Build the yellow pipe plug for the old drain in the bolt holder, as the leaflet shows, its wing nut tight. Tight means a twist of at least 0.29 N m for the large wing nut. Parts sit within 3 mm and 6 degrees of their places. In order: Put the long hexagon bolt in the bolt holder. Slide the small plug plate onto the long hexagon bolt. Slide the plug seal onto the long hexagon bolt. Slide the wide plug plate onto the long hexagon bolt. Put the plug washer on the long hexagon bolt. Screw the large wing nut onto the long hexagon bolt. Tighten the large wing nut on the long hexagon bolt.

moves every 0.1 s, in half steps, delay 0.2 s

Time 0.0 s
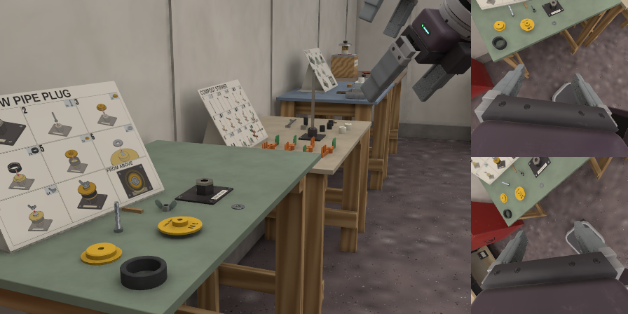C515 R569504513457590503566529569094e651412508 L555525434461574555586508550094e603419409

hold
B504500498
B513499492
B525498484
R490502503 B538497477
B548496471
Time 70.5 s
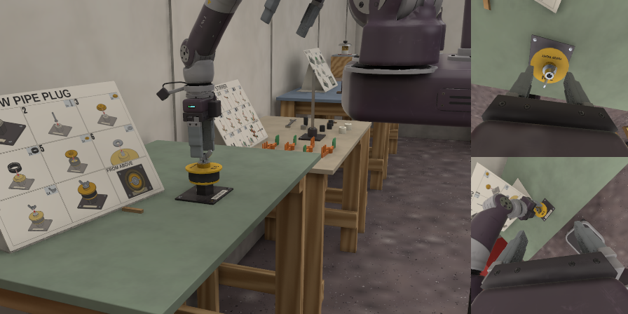C515 R527504552459590514582529549094e604412525 L477573547500600500523500597061e510472505

L500498497497390502500
L502498499496390501500
L502498499497390500500
L502498499498390501500
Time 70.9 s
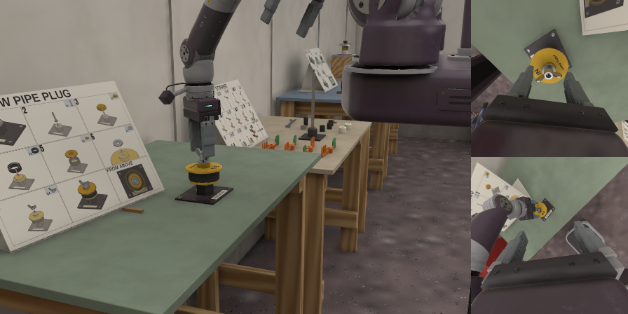C515 R527504552459590514582529549094e604412525 L477573547500600500437500578061e510472505

L500498497498392501500
L502498496498392501500
L500498497498390501500
L502498499497390500500
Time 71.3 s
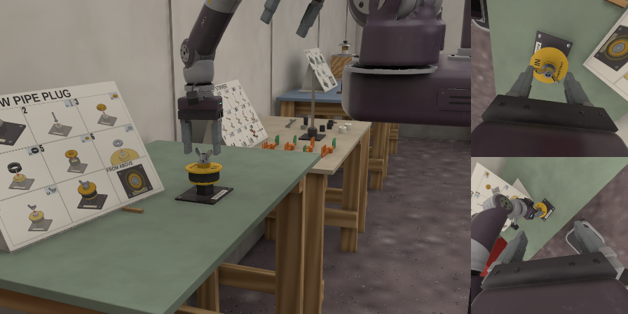C515 R527504552459590514582529549094e604412525 L477573547500600500402500519061e510472505

L502496499497390500500
L502496499498392501500
L500498497498390501500
L500498497498392501500
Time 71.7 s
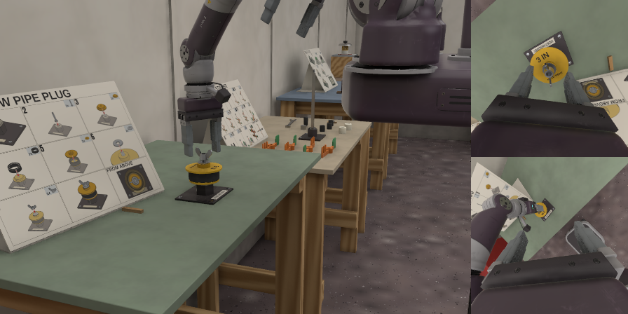C515 R527504552459590514582529549094e604412525 L477573547500600500419500442061e510472505

L500498497498390501500
L502498499498390501500
L502498499497390500500
L502498499497390500500
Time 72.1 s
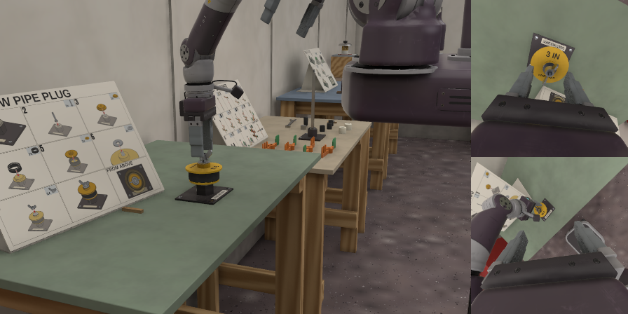C515 R527504552459590514582529549094e604412525 L477573547500600500485500401061e510472505

L500498497498390501500
L500498497498390501500
L500496497498392501500
L502496499498390501500
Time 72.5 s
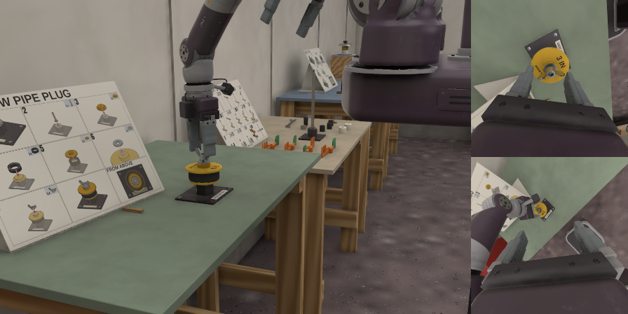C515 R527504552459590514582529549094e604412525 L477573547500600500562500421061e510472505

L502498499498390501460
L502498499497390502460
L500498497497398502460
L500498497498434501490
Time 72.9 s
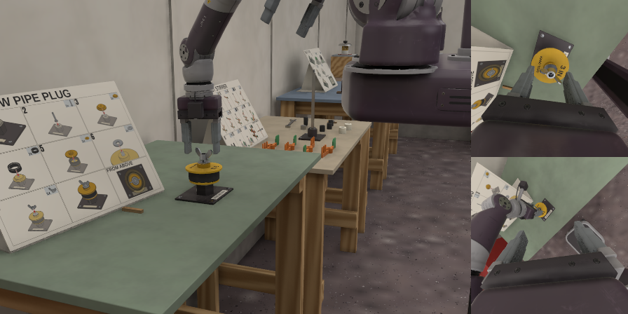C515 R527504552459590514582529549094e604412525 L477572547500600500599500490046e510472504

L500498497500484500481
L502498499502542499500
L502498499503588500500
L500498497503608500500
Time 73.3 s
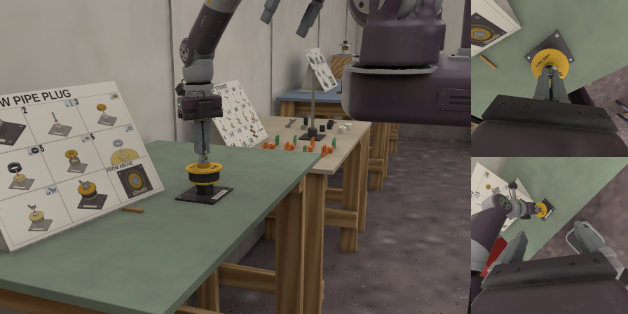C515 R527504552459590514582529549094e604412525 L477572547500600500594500533003e510472504

L500498497503612500500
L500498497503612500500
L500498497503614500500
L498498497502612499500
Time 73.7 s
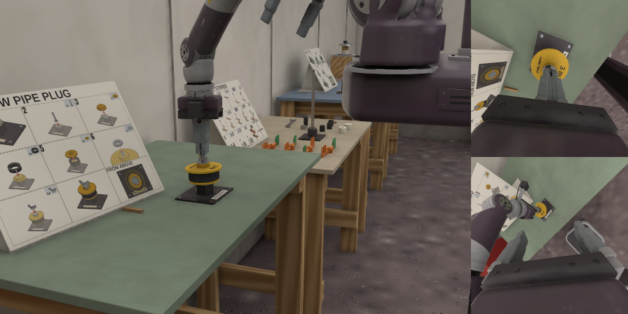C515 R527504552459590514582529549094e604412525 L477572548500600500594500467003e510472504

L498498497502612499500
L498498497503612500500
L499498498504612502500
L499498498502612503500
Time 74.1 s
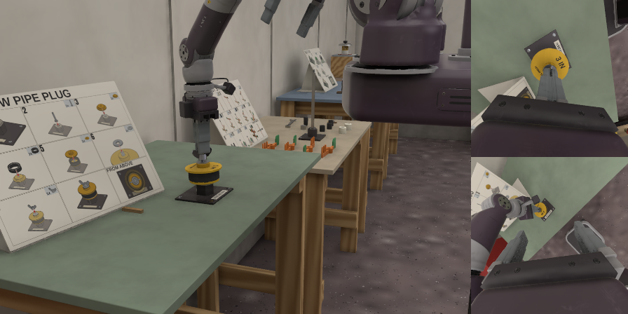C515 R527504552459590514582529549094e604412525 L477572547501600500529500404003e510472504

L497498500502612503500
L497500500503612500500
L497500500503612500500
L497500500504612502500
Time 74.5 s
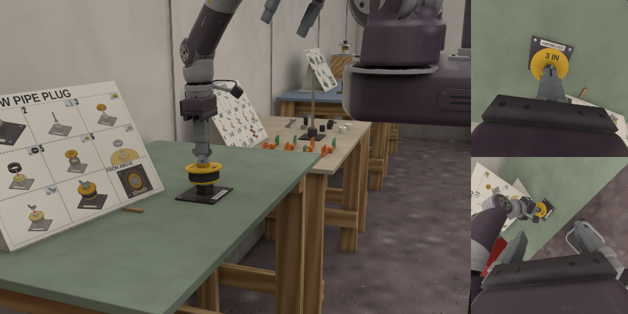C515 R527504552459590514582529549094e604412525 L477572547501600500459500409003e510472504

L499500498504612502500
L500500500506614501500
Re500502500 L500500500504612499500e498494504
L500498500503612500500
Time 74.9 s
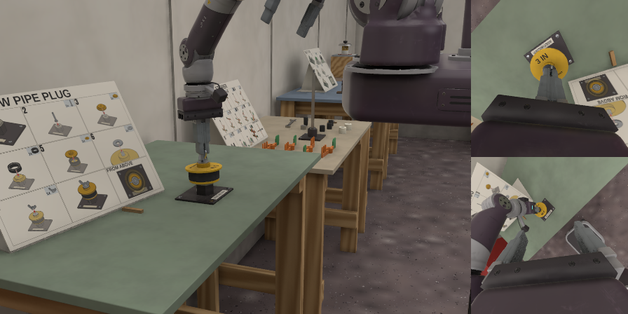C515 R527504552459590514582529549094e604412525 L477573547501600500405500468003e510473504

L500498500503612500500
L500498500503612500500
L500498500504612499500
L500498497504614499500
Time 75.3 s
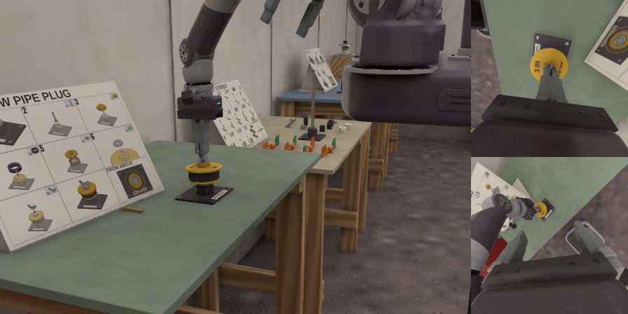C515 R527504552459590514582529549094e604412525 L477573547501600499412501548003e510472505

L500498497506612501500
L500498497504612502500
L500498497503612500500
L499498498503612500500
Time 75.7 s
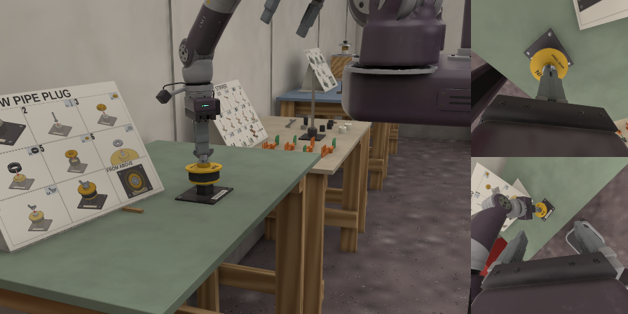C515 R527504552459590514582529549094e604412525 L477573547501600500476500597003e510472505

L499498498503606500500
L500498497501566502500
L500498497501526502500
hold
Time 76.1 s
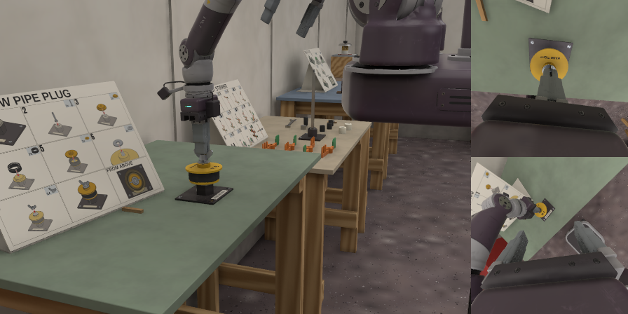C515 R527504552459590514582529549094e604412525 L477573547501600500553500585003e510472505

hold
L500498497501496502540
L500498497501492502540
L500498497500486500540
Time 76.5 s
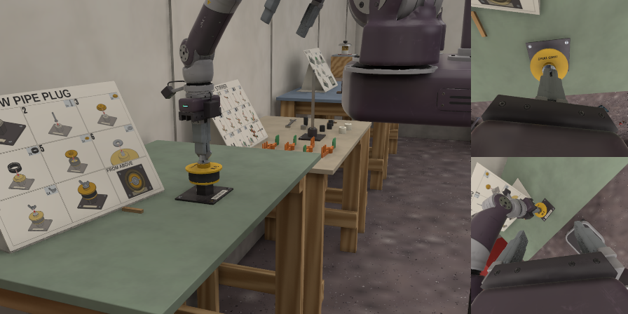C515 R527504552459590514582529549094e604412525 L477573547501600500562500578003e510472505

L502498499498474501520
L502498499498442501500
L503498498498410501500
L500498497498392501500
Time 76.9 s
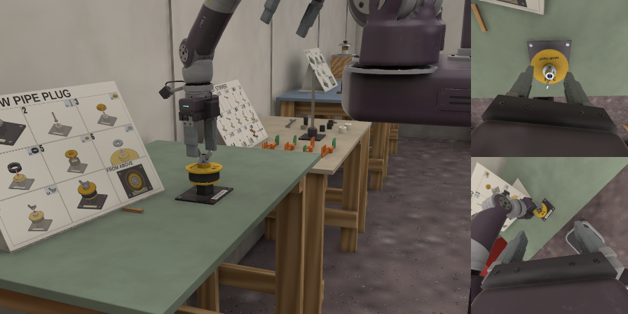C515 R527504552459590514582529549094e604412525 L477573547500600500553500585061e510472505

L500498497497390500500
L500498497497390500500
L500498497498392501500
L502498499497390502500
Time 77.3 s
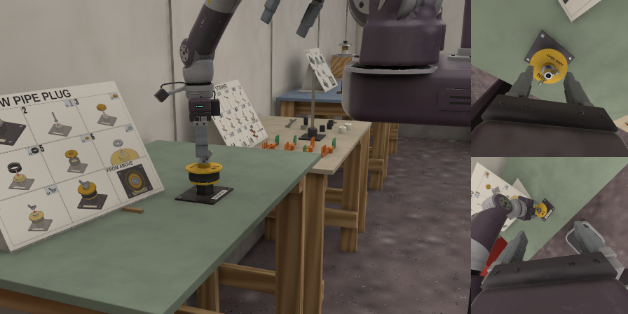C515 R527504552459590514582529549094e605412525 L477573547500600500483500599061e510472505

L503498498497390500500
L503498498497390500500
L500498497498390501500
L500498497498392501500
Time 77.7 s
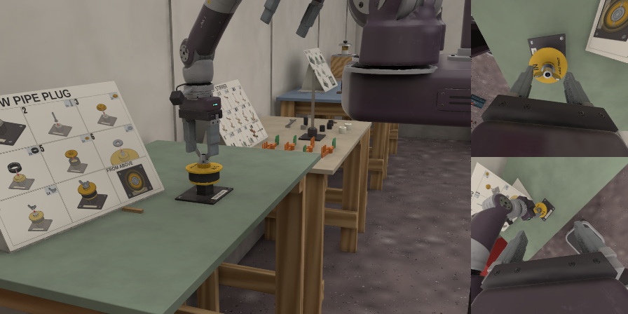C515 R527504552459590514582529549094e605412525 L477573547500600500417500556061e510472505

L500498497497392500500
L502498499497390500500
L502498499498390501500
L502498499498390501500
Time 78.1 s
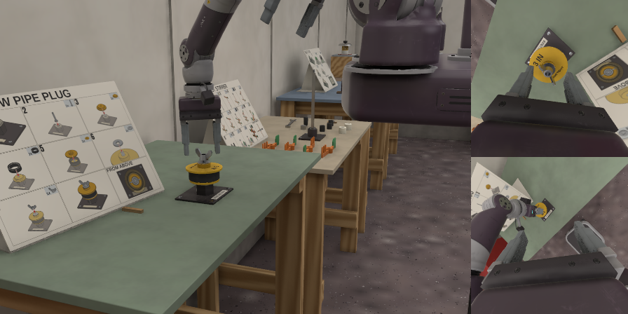C515 R527504552459590514582529549094e604412525 L477573547500600500402500480061e510472504

L502498499497390500500
L500498497497390500500
L500498497498390501500
L500498497498390501500
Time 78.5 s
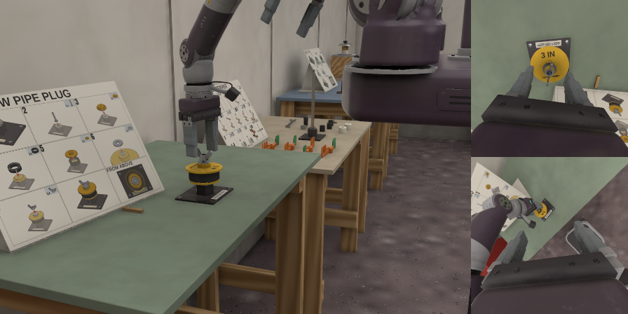C515 R527504552459590514582529549094e605412525 L477573548500600500447500415061e510473505

L503498498498392501500
L503498498498390501500
L503498498497390500500
L500498497497390500500
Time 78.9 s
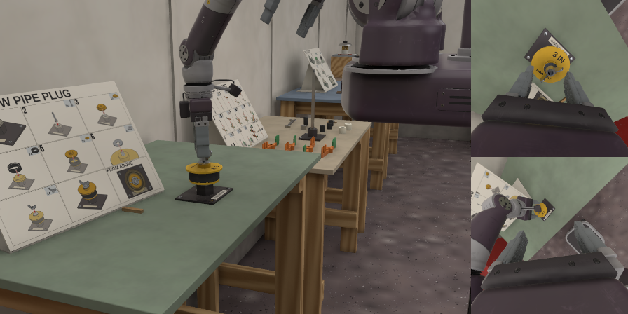C515 R527504552459590514582529549094e605412525 L477573547500600500524500403061e510472504

L500498497498392501500
L500498497497390502500
L503498498498392501460
L502498499498390501460
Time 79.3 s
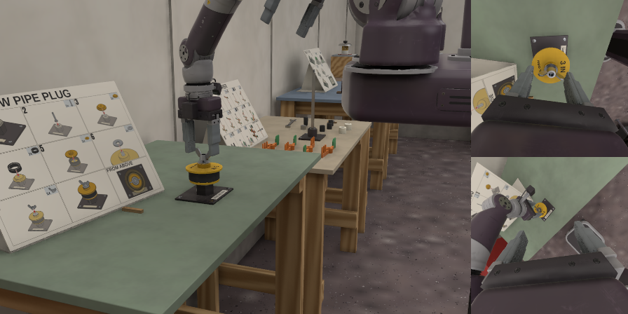C515 R527504552459590514582529549094e604412525 L477573547500600500587500451061e510472504

L500498497497398500460
L500500497497436500475
L500498497500482500500
L502498499501542502500
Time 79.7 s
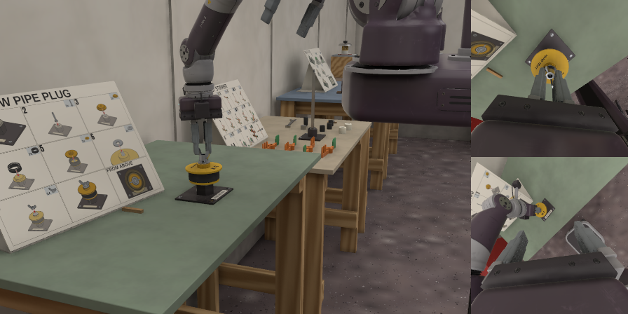C515 R527504552459590514582529549094e605412525 L477573547500600500596500527016e510473504

L500498497503588500500
L500500497503608500500
L499500498503614500500
L499500498503614500500
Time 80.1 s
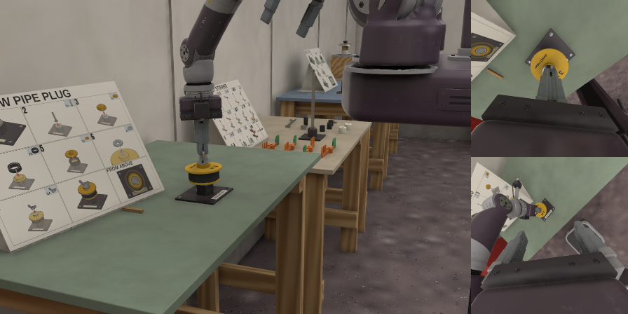C515 R527504552459590514582529549094e604412525 L477573547500600500600500506003e510473504

L499500498503612500500
L499500498503612500500
L498500497503612500500
L498500497503614500500
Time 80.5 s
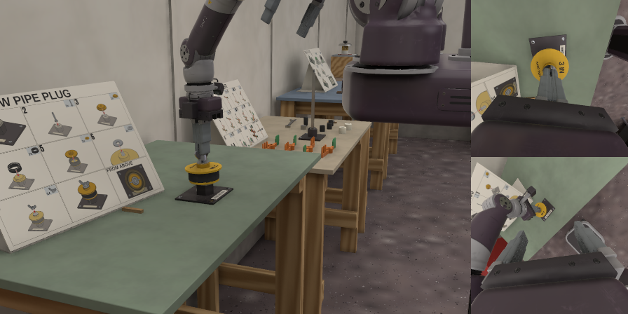C515 R527504552459590514582529549094e604412525 L477573547500600500572500431003e510473504

L498500497503612500500
Re500500500 L499500498501612502500e498496504
L497500500503612500500
L497500500503612500500
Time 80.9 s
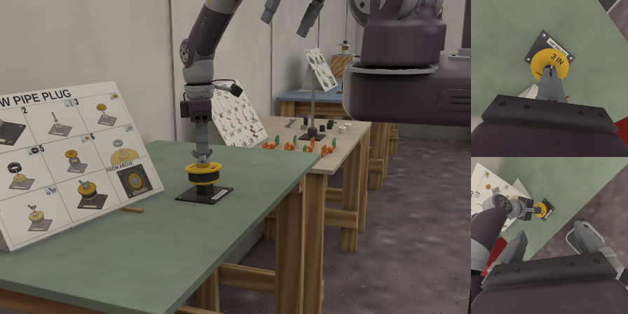C515 R527504552459590514582529549094e604412525 L477573547501600500499500400003e510473504

L497500500504614502500
L499500498504612502500
L500500500504612502500
L500500500503614500500
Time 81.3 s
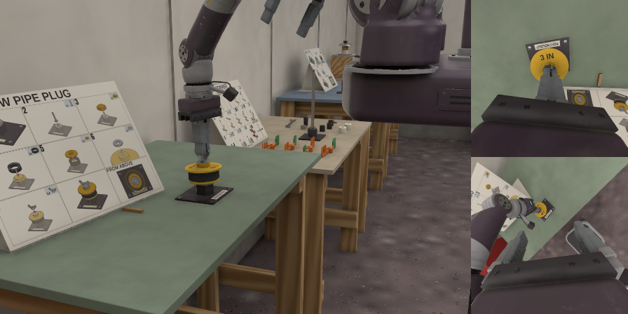C515 R527504552459590514582529549094e604412525 L477573547501600500426501433003e510472505

L500500500503612500500
L500500500504612499500
L500500500504612499500
L500500500503612500500
